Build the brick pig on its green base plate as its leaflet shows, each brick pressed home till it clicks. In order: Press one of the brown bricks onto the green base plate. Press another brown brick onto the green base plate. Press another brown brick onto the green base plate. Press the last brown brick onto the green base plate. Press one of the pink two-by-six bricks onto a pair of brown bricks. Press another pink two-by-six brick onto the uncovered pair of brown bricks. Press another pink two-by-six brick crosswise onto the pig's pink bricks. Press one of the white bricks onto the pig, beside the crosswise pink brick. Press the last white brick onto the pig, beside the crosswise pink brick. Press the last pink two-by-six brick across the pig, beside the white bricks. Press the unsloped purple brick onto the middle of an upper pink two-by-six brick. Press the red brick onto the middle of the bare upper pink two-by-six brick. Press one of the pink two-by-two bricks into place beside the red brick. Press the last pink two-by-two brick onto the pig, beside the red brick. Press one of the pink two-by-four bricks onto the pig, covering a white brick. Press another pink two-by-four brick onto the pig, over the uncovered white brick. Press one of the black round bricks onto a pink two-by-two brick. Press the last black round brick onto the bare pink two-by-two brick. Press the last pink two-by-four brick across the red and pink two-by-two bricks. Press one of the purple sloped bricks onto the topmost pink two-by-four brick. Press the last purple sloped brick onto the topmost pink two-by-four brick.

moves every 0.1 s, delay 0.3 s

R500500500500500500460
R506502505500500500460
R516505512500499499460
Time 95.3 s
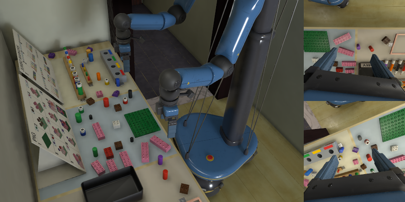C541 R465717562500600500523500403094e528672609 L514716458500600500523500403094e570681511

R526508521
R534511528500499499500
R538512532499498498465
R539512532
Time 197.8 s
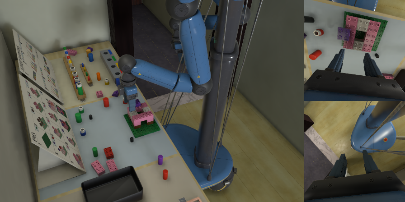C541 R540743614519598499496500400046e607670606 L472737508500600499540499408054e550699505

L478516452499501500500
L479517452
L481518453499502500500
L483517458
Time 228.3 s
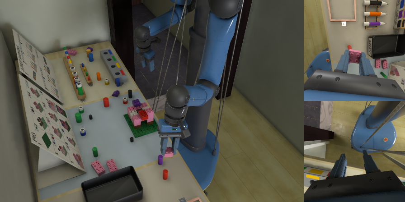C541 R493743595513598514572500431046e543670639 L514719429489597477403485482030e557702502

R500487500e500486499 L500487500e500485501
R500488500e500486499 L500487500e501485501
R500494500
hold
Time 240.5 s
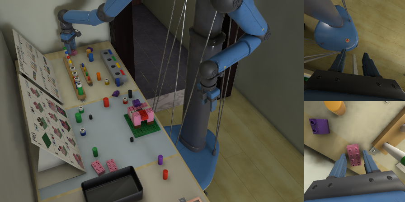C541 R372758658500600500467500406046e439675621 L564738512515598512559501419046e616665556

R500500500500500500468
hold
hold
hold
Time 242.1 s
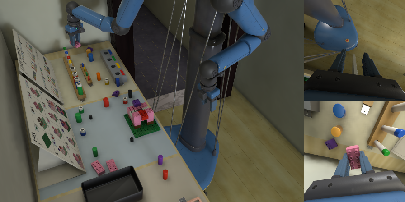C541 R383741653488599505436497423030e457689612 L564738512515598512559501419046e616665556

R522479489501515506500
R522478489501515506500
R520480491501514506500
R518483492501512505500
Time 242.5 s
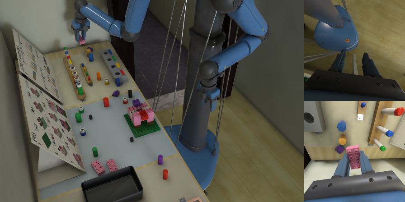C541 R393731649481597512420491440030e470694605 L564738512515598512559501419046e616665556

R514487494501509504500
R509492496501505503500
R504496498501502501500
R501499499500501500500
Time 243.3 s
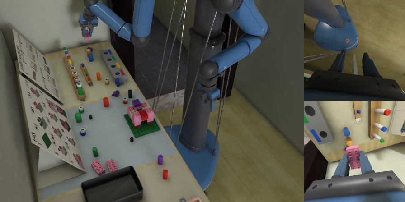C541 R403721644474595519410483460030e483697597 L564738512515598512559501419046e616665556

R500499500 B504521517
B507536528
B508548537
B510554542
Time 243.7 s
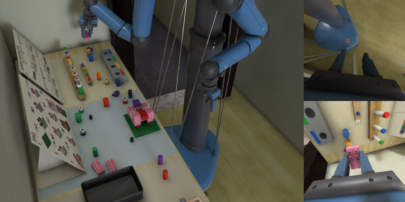C541 R403722641474595518411483459030e483697596 L566738512515598511560500420046e617665555

B510556543
B509552541
B507543535
B505531526
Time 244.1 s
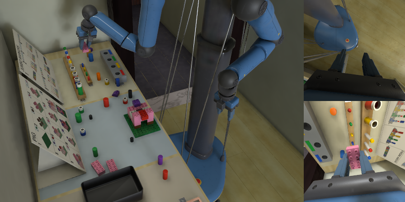C541 R407721605472595516416484448030e490697573 L584738495513598514569501427046e628665547

B503517515
hold
hold
hold
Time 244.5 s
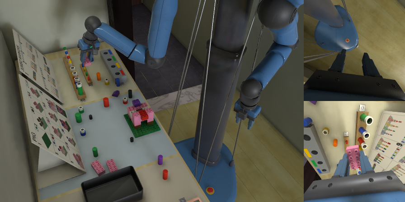C541 R414721577470594513421483441030e500697551 L600739484512598515576501434046e640665539

R499501501
hold
hold
R506501489499501499500 B500500500
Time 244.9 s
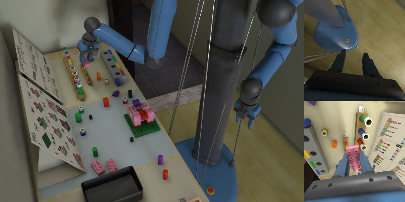C541 R412722577471595512421484440030e501697549 L599738486512598515576500435046e640665539

R509505479498502497500
R515509468498503495500
R521510458498503494500
R525508452498503495500
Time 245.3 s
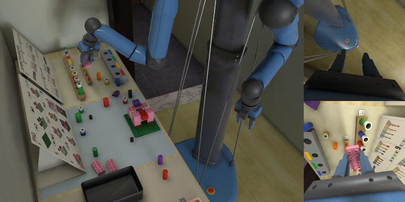C541 R414722574471595512421484441030e502697549 L600738485512598515576501435046e640665539

R527507451497503495500
R528507453497504495500
R529507455498504494500
R532506457498503494500
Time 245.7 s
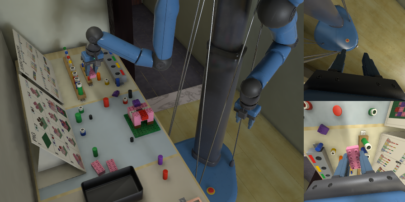C541 R424726555480597511417489446030e509698547 L600738485512598515576500435046e640665539

R534505458497503495500
R539504462497503496500
R544504466497503496500
R547503472496503497500
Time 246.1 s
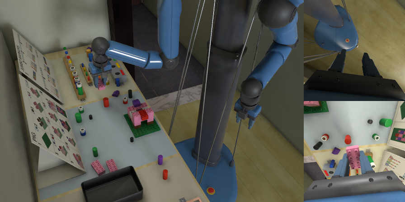C541 R438728536488599510413494450030e517697548 L600738485512598515576501435046e640665539

R550503478495503497500
R552503483495503497500
R552503487496503497500
R550506491497503497500
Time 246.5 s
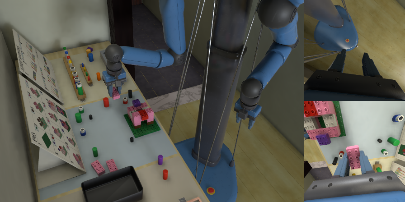C541 R457730523493600506411496455030e527696555 L600738485512598515576501435046e640665539

R546509494497502497500
R537510496497501497500
R528509498498501497500
R519507499
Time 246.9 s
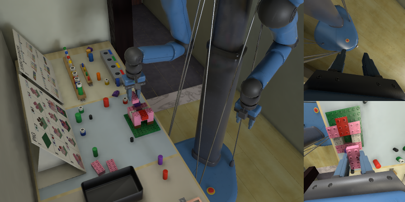C541 R480732519497600502409498459030e536690571 L600738485512598515576501435046e640665539

R511505499
R505502500
hold
hold
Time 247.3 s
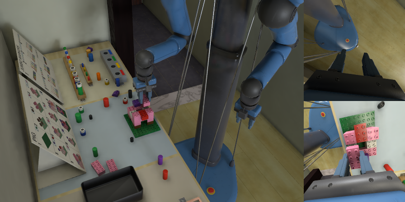C541 R491736518499600500408500460030e536686583 L600738485512598515576501435046e640665539

R500500500
R500501500
R499503501500500499500
R499505502
R500508502
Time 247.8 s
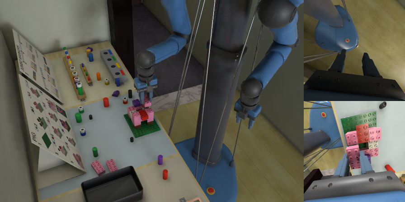C541 R491736518500600500408500460030e536685584 L600738485512598515576501435046e640665539

R500510501
R500510500
R500509500
R499507499
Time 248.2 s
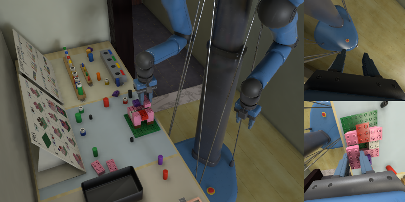C541 R491738519501600500408501460030e537685584 L600738485512598515576501435046e640665539

R499505499
R500504499
R500505500
R500507500
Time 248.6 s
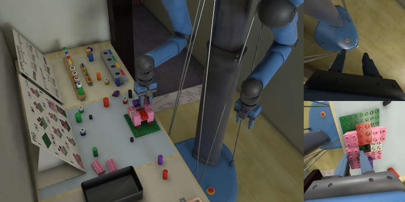C541 R491742519501600500408500460030e537685584 L600738485512598515576501435046e640665539

R500511500
R500514500
R499515500
hold
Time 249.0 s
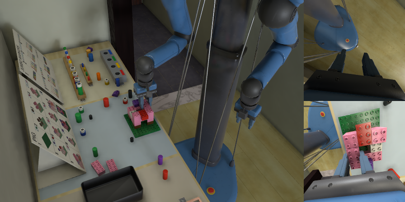C541 R491743518500600500408500460030e537685584 L600738485512598515576501435046e640665539

hold
hold
R500508500500500500510
R500503500500500500508
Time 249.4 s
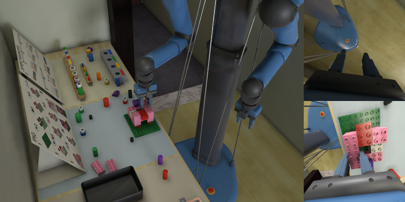C541 R491744518500600500408500460030e537686583 L600739485512598515576501435046e640665539

R500501500
hold
hold
R501498500
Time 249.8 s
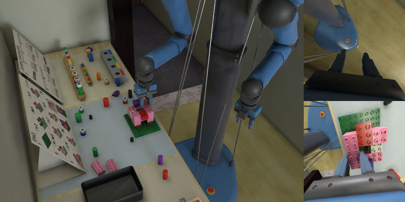C541 R491744518500600500408500460030e537686584 L600739485512598515576501435046e640665539

R500487500
R498477498500500500504
R489476484499499500500
R480481469499497500500
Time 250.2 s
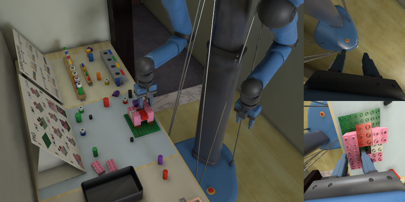C541 R491744518500600500408500460038e537685584 L600738485512598515576501435046e640665539

R474488460500497500500
R473494458500497500500
R474498459499497500500
R475502460499496500500
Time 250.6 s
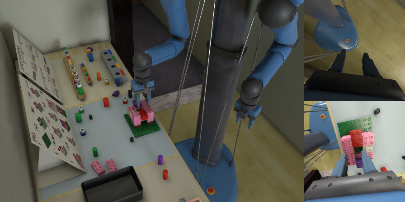C541 R487735512500600498409499458042e532690577 L600738485512598515576501435046e640665539

R475506460500496500500
R475509460500497500500
R475511460500497500500
R475512460500497500500
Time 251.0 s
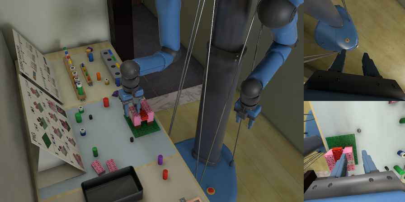C541 R476734493500600498412499453042e518696558 L600738485512598515576501435046e640665539

R475513461500497500500
R476513461500497500500
R476514461500496501500
R476514462500496501500
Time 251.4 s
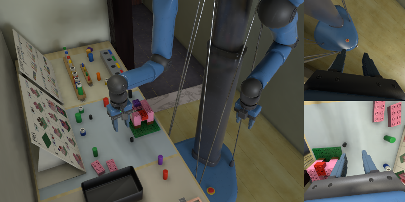C541 R465739475501600499414500449042e507697541 L600738485512598515576501435046e640665539

R476515462500497500500
R477516463499497500500
R480515468499497500500
R484514474
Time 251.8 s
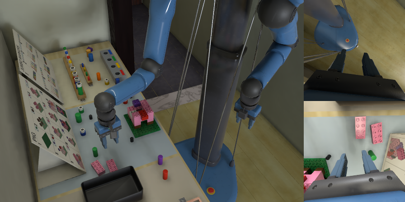C541 R455745458501600500417501445042e497694525 L600738485512598515576501435046e640665539

R489510482499498501500
R494506489
R498503495
hold
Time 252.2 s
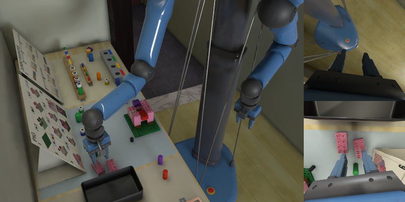C541 R446752443501600500419501442042e488687511 L600738485512598515576501435046e640665539

R500500500500500500500
hold
hold
R500510500
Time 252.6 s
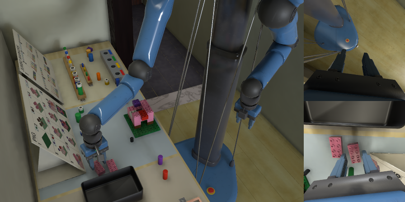C541 R445753440501600500420500440042e486685508 L600738485512598515576501435046e640665539

R500519500500500501460
R500517500500499501460
R500510499500499500460
R500504500
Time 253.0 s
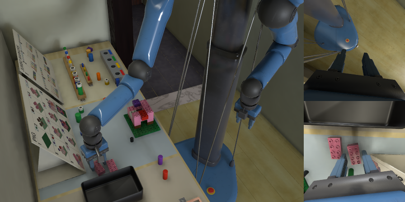C541 R444757440501600500420500440042e486685507 L600738485512598515576501435046e640665539

R500501500500500500468
hold
hold
hold
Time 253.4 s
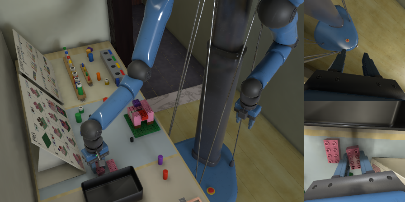C541 R444760440500600500420500440030e486684506 L600738485512598515576501435046e640665539

hold
R500491501
R501481502500501500500
R506473511500502500500
R513470523500503499500
R517472533499504499500
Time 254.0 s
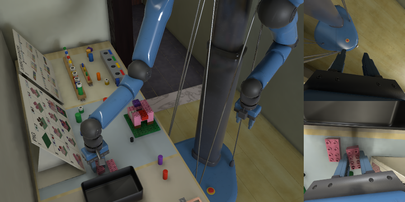C541 R444758440500600500420500440030e486685507 L600738485512598515576501435046e640665539

R518476540499504500500
R517481545500504500500
R516484548500504500500
R515487549500504500500
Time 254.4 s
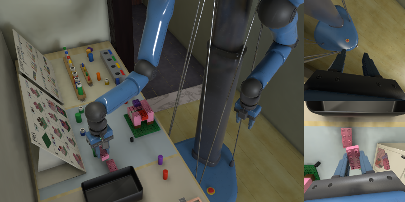C541 R450745451500600498417499444030e492691517 L600738485512598515576501435046e640665539

R516488549501504500500
R517489549501504500500
R517489549501504500500
R519491549501504500500
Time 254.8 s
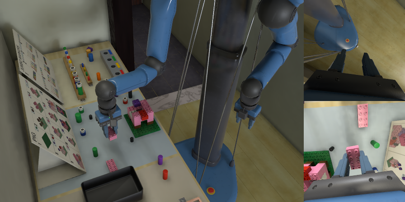C541 R456739472500600497414498449030e502696534 L600738485512598515576501435046e640665539

R521493547501504500500
R524497543501504500500
R524501538502504500500
R522505529502503500500
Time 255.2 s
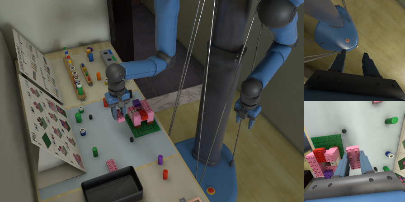C541 R464734494500600498411499454030e514697550 L600738485512598515576501435046e640665539

R518506521501502499500
R512505513
R507504507500501500500
R504502503
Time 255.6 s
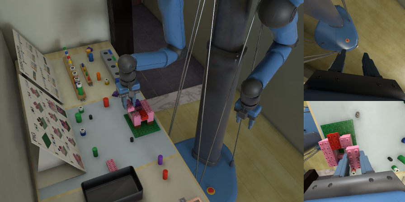C541 R474735509499600500409499459030e527694564 L600738485512598515576501435046e640665539

R501500501
hold
hold
R500503501500500499500
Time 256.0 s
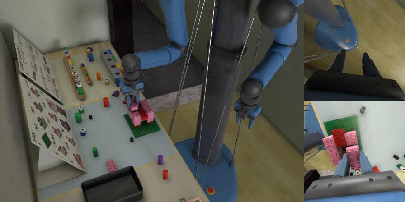C541 R476736512500600500408500460030e531693568 L600738485512598515576501435046e640665539

R499506501
R499508501
R500510500
R500510500
R500509500
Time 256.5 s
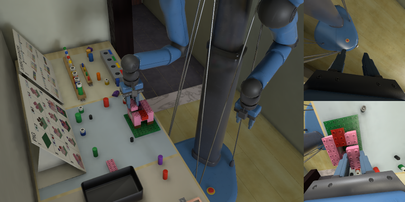C541 R476738512501600500409501460030e532693567 L600738485512598515576501435046e640665539

R501507500
R501505500
R500504499
R500505499
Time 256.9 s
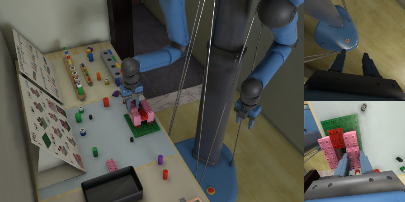C541 R476742512501600500408500460030e532692568 L600738485512598515576501435046e640665539

R500508500
R500511500500500500500
R500515500
R499517500
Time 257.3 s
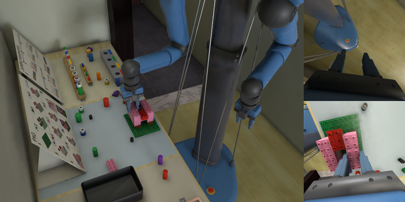C541 R476743512500600500408500460030e532692568 L600738485512598515576501435046e640665539

R499516500
hold
hold
hold
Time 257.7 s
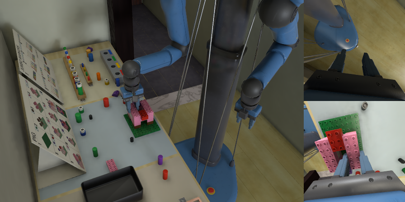C541 R476744512500600500408500460030e532692568 L600738485512598515576501435046e640665539

hold
R500509500500500499510
R500503500500500499508
R500501500
hold
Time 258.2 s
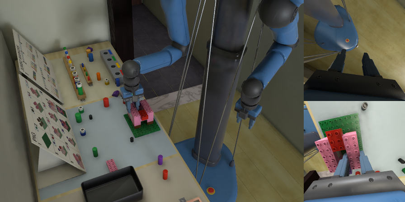C541 R476744512500600499408500460030e532692568 L600739485512598515576501435046e640665539

R501501500500500500500
R501497500
R501487500
R497477500500499500491
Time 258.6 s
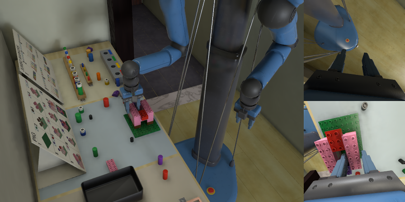C541 R476745512501600500408501460040e532692568 L599738485512598515576501435046e640665539

R482479500500494500500
R466486500501488501500
R459495500501484501500
R459502500500483500500
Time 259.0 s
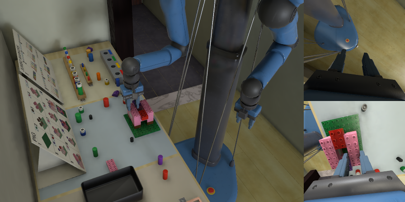C541 R476739512500600500409500459029e532693568 L600738485512598515576501435046e640665539

R460508502500483500500
R461512504500483500500
R462515504500483500500
R463517504501483501500
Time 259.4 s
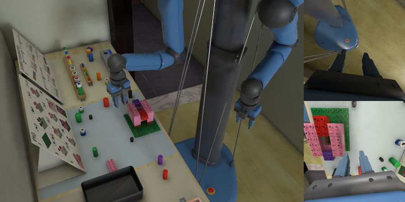C541 R460736512500600500420500441029e524696556 L600738485512598515576501435046e640665539

R463519505501483501500
R464520505500483500500
R467518505500484500500
R472516505500486500500
